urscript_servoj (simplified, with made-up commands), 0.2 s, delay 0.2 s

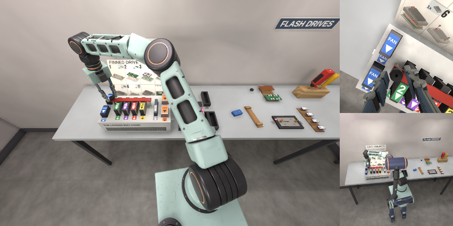R joints -11 62 63 59 -52 84 -156, 539 382 197, 0 0 -100, 60 -80 0, 36. Torso joints 360. Base. Head -9 53. Camera -6 124 688, 60 -9 -79, -15 -99 0
servoj([-0.1847, 1.0764, 1.0950, 1.0304, -0.9055, 1.4680, -2.7219])
rq_move(189)
set_torso([0.360])
set_base([0.000, 0.000, 0.0000])
set_head([-0.1539, 0.9184])

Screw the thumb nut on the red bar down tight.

servoj([-0.2053, 1.0434, 1.0181, 1.0329, -0.8383, 1.4380, -2.3077])
rq_move(255)
